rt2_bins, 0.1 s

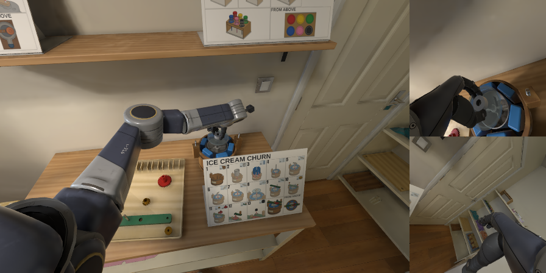R 357 -402 1279, 26 -33 -91, 89 -29 36, 96, tips 15 -12 123, 21 106 124, 4 106 125, -13 107 122, -28 104 102. L 676 116 1063, -1 -1 -100, -71 -71 1, 29, tips 15 -25 124, 24 -68 125, 6 -69 125, -10 -43 56, -22 -42 51. Base. Camera 113 21 1598, 69 20 -69, 28 -96 0

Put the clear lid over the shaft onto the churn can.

0 128 128 128 128 128 128 0 128 128 128 128 128 128 128 128 128 128 128 128 128 128 128 128 128 125 128 129 128 218 128 128 128 128 128 128 128 128 128 128 128 128 128 128 128 128 128 128
